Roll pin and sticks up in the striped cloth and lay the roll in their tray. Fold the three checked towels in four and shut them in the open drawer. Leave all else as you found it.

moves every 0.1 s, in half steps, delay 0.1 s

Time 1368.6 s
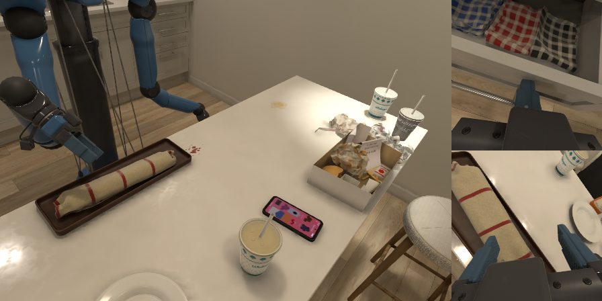C538 R426629395575562477521444420094e364658452 L514757583560569459444500417000e421672575

L532500468493494490500
L530500470496496492500
L530500470496496492500
L529500472496496492500
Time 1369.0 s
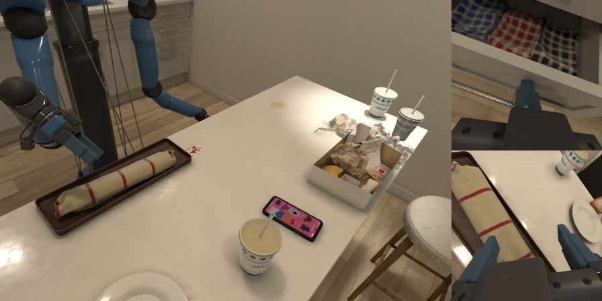C538 R426629395575562477521444420094e364658452 L522757576567562460448500414000e425672576

L527500473496496494500
L527500475496496494500
L525500475496496494500
L523500477498498494500
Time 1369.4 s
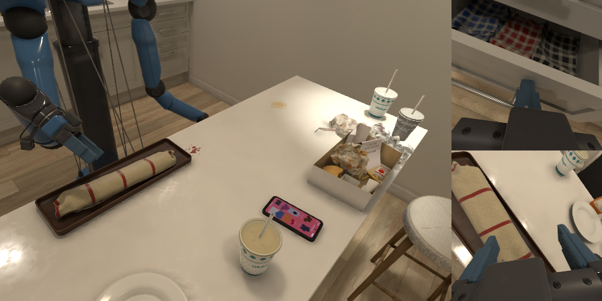C538 R426629395575562477521444420094e364658452 L528757570572557460452500413000e428671577

L523500479498498494500
L521500479496498496500
L519500481498498496500
L517500483498498496500
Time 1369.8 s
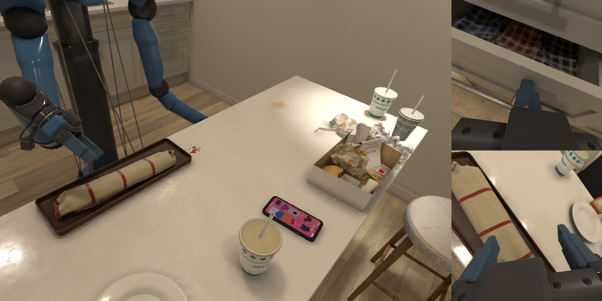C538 R426629395575562477521444420094e364658452 L533757565575554461454500411000e433671577

L513500485498498498500
L513500485498498498500
L511500487
L509500487500500498500
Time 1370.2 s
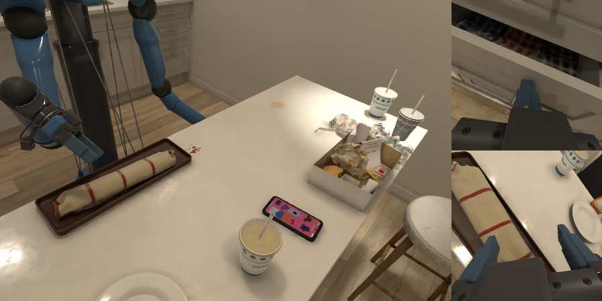C538 R426629395575562477521444420094e364658452 L536757562577551462456500410000e436670577

L509500489500500498500
L508500492
L506500494500500498500
hold
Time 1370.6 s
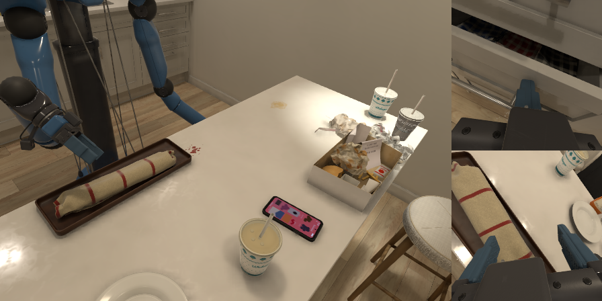C538 R426629395575562477521444420094e364658452 L538757561578551462456500410000e437670576

hold
L500500498
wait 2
L504500496
L508500494
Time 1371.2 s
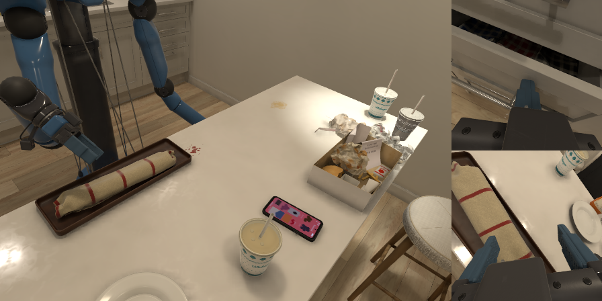C538 R426629395575562477521444420094e364658452 L538757560578550462456500410000e438670576

L510500491
L508500492
L508500494
L508500494
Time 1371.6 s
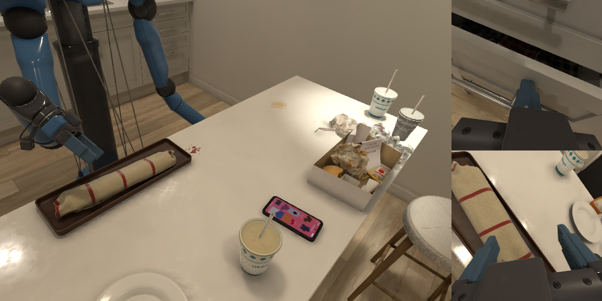C538 R426629395575562477521444420094e364658452 L540757559578550462456500410000e440669576

L508500494
L508500492
L508500492
L508500494
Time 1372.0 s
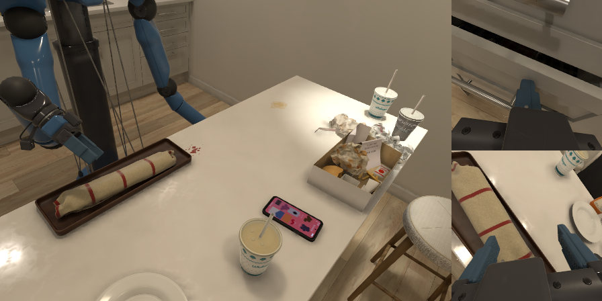C538 R426629395575562477521444420094e364658452 L541757558578550462456500410000e441669576

L508500494
L508500492
L508500492
L508500494
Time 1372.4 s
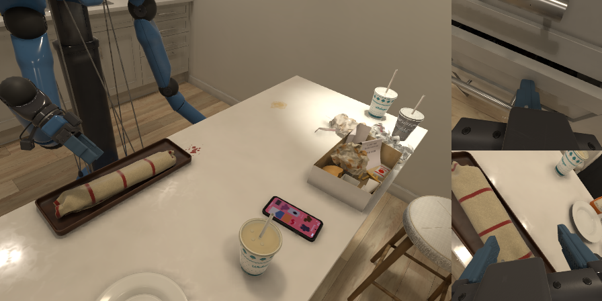C538 R426629395575562477522444420094e364658452 L543757556578550462456500410000e444669575

L508500494
L508500494
L508500492
L508500492
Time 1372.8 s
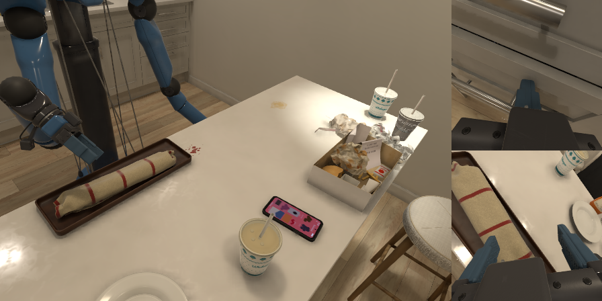C538 R426629395575562477521444420094e364658452 L544757555578550462456500410000e446668575

L506500494
L506500496
L506500496
L506500494
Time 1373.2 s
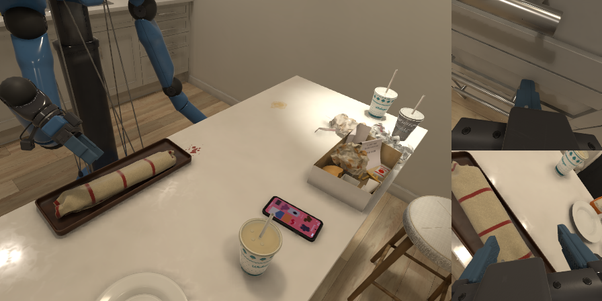C538 R426629395575562477521444420094e364658452 L546757553578550462456500410000e448667575

L506500494
L506500494
L506500494
L508498494
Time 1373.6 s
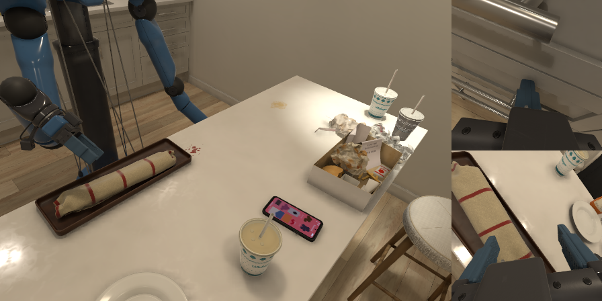C538 R426629395575562477522444420094e364658452 L547758552578550462456500410000e450666574

hold
hold
hold
L500498502
L493498510500502502500
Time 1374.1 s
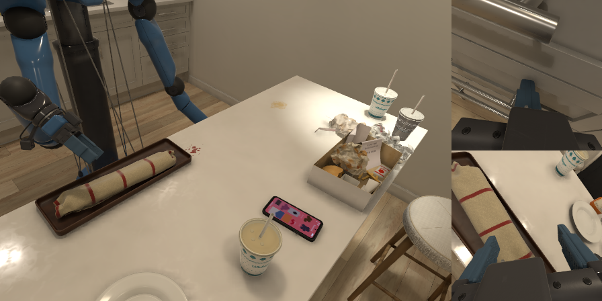C538 R426629395575562477521444420094e364658452 L547758552578550462456500410000e450667574

L479496521
L467496528500502504500
L464492532502504504500
L464490536502504502540
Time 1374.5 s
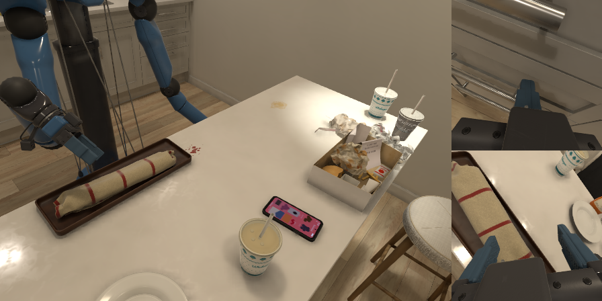C538 R426629395575562477521444420094e364658452 L542757556576552461454500411000e440669576

L462490536502504506540
L462490536505506510540
L460486538509506512540
L456482540509506514540
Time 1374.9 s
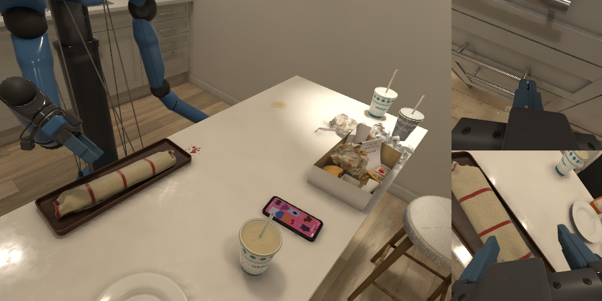C538 R427629395575562477522444420094e364658452 L534755565571558460451500413016e429671576

L454478543509506514540
L454476545511506515540
L452472547511506515540
L450468547509508516527
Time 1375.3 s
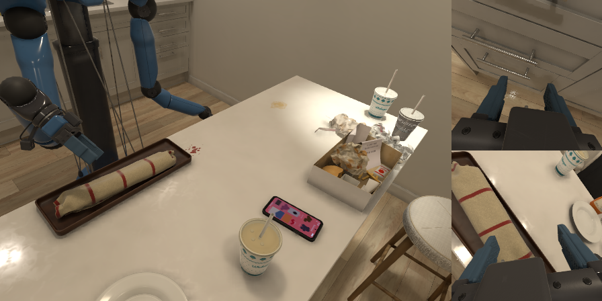C538 R426629395575562477521444420094e364658452 L523749574562568462447501415074e419672574

L450464547509508514500
L450462547509508514500
L458468538507506512500
L471478528504504508500
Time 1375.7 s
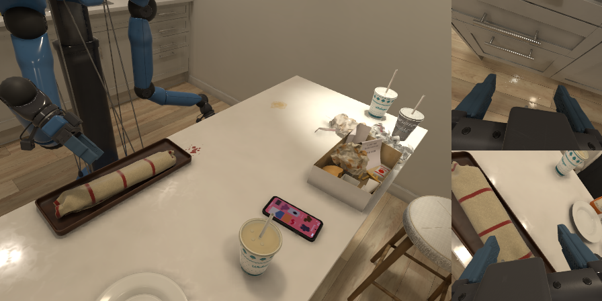C538 R426629395575562477521444420094e364658452 L512741585552577463443500418094e414671571

L487488515
L496496504502502502500
L500500500
L502500500500500500500
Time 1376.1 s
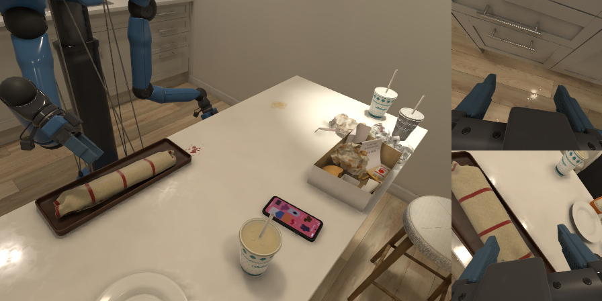C538 R426629395575562477521444420094e364658452 L509739588549579464441500419094e413671570

L500498500
R500494500 L500494500
R500484500e500484500 L500484500e500484500
R500472500e498472502 L500474500e502470500
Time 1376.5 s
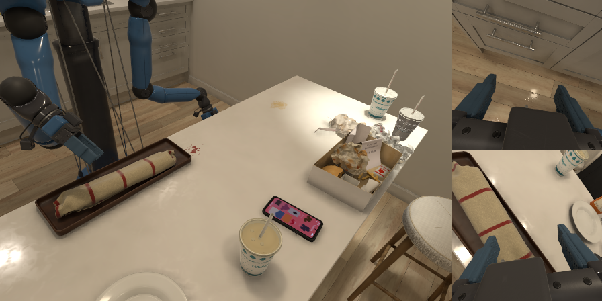C538 R426629395575562477521444420094e364656451 L509738588550579464441500419094e413670570

R498464500e498462502 L500464500e502462500
R498456502e500458498 L500456500e500460500
R500446500e504454492 L500446500e498458498
R500452500e502456496 L500452500e498460500
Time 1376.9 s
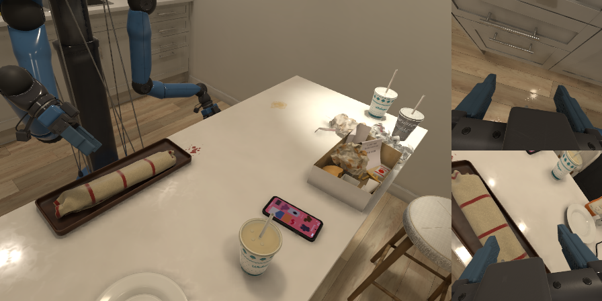C538 R426619395575562477521444420094e365647450 L509729588550579464441500419094e413661570

R500460500e500460500 L500460500e500460500
R500460500e500460500 L500460500e500460500
R500458500e500460500 L500458500e500460500
R500462502e500460502 L500462500e500460500
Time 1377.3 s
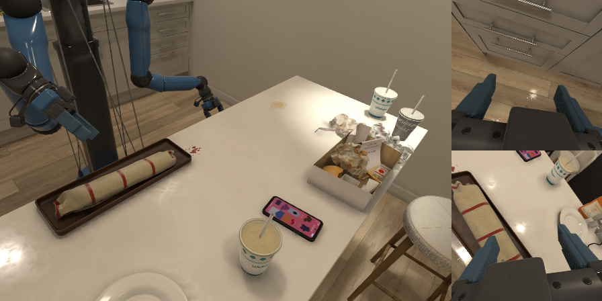C538 R426610395575562477522444420094e365638450 L509720588550579464441500419094e413652570

R500460500e500460502 L500460500e500460500
R500458500e500458500 L500458500e500460500
R500460500e500460500 L500460500e500460500
R500460500e500460500 L500462500e500460500
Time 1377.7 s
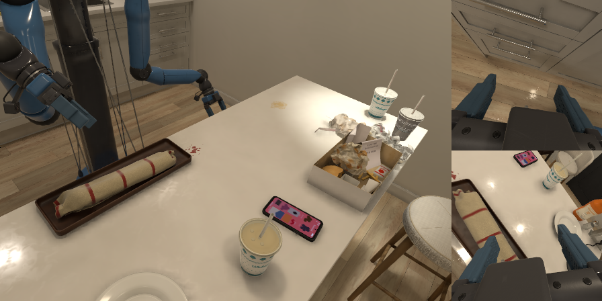C538 R426601395575562477522444420094e365629450 L509711588550579464441500419094e413643570

R500460500e500460500 L500460500e500460500
R500460500e500460502 L500460500e500460500
R500460500e500460500 L498460500e500460500
R500460500e500460500 L500458500e500460500
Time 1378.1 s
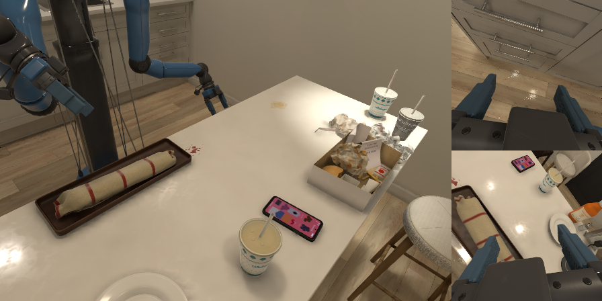C538 R427592395575562477521444420094e365620450 L509702587550579464441500419094e413635570

R498460502e500460502 L500460500e500460500
R498460502e498460502 L500462500e502460500
R500462500e498460502 L500462500e502460500
R500468500e498464506 L500468502e502460502
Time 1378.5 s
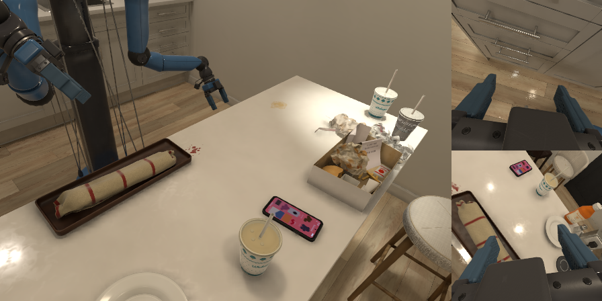C538 R426583395575562477521444420094e364611451 L509693587550579464441500419094e413626570

R500478500e496472508 L500478500e502468502
R500490500 L500488500
hold
hold
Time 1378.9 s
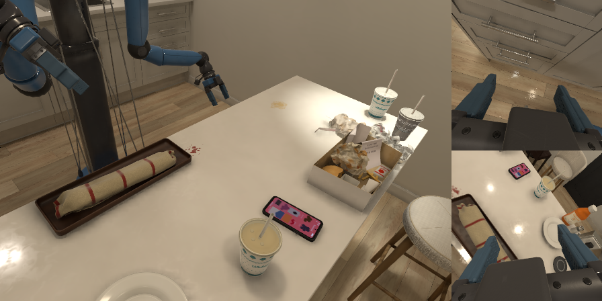C538 R426580395575562477522444420094e364608452 L509689588550579464441500419094e413621571

hold
hold
hold
hold
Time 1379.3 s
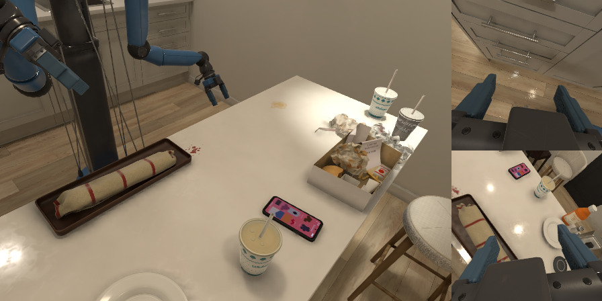C538 R426580395575562477522444420094e364608452 L509689587550579464441500419094e413622570

hold
R500498500
hold
hold
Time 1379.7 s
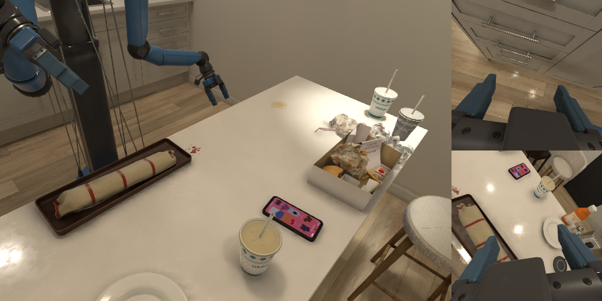C538 R426579395575562477521444420094e364608451 L509689588550579464441500419094e413621570

hold
hold
hold
hold
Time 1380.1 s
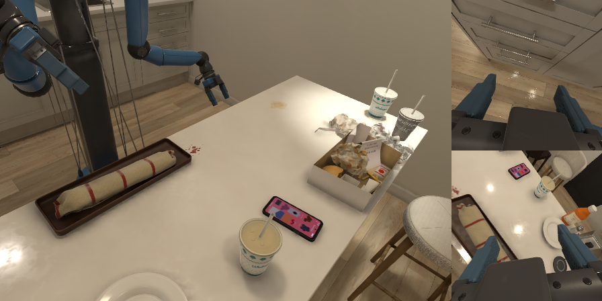C538 R426579395575562477521444420094e364608451 L509689587550579464441500419094e413621570

done
